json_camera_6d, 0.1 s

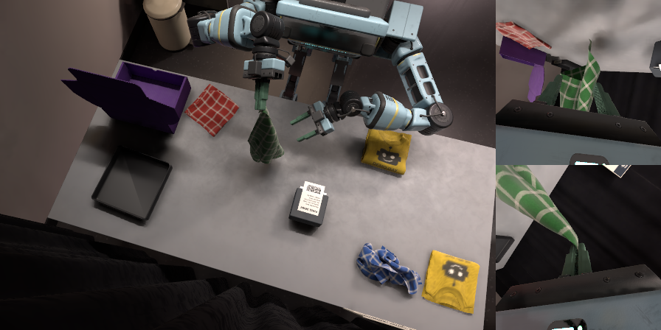R 34 -163 957, -8 99 12, 70 15 -70, 3. L 180 -125 1272, -82 41 40, 31 91 -28, 59. Base. Camera 2142, -4 -30 -95
{"right": {"position": [0.034, -0.163, 0.957], "rotation": [0.711, -0.028, 0.703, 0.699, 0.146, -0.700], "gripper": 0.003}, "left": {"position": [0.180, -0.125, 1.272], "rotation": [0.474, 0.108, 0.874, 0.312, 0.907, -0.281], "gripper": 0.059}, "base": [0.000, 0.000, 0.000]}

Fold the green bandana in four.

{"right": {"position": [0.033, -0.163, 0.956], "rotation": [0.807, -0.007, 0.591, 0.584, 0.156, -0.796], "gripper": 0.006}, "left": {"position": [0.182, -0.126, 1.272], "rotation": [0.474, 0.108, 0.874, 0.312, 0.907, -0.281], "gripper": 0.059}, "base": [0.000, 0.000, 0.000]}
